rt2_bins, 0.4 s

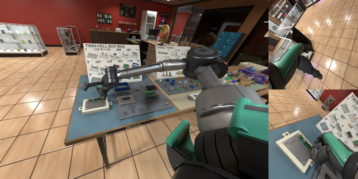R 535 -195 37, 5 0 -100, 100 -4 5, 0, tips 17 36 106, 19 56 108, 6 44 72, -10 41 65, -22 40 58. L 477 359 298, 0 0 -100, -85 -53 0, 96, tips 15 12 123, 21 -106 124, 4 -106 125, -13 -107 122, -28 -104 102. Base. Head -40 30. Camera 130 -59 400, 59 -56 -59, -64 -76 9

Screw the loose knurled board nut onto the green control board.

0 128 128 128 128 128 128 243 124 122 130 129 136 130 128 128 128 128 128 128 128 128 128 128 128 128 128 128 128 0 128 128 128 128 128 128 128 128 128 128 128 128 128 128 128 128 128 128 128 128
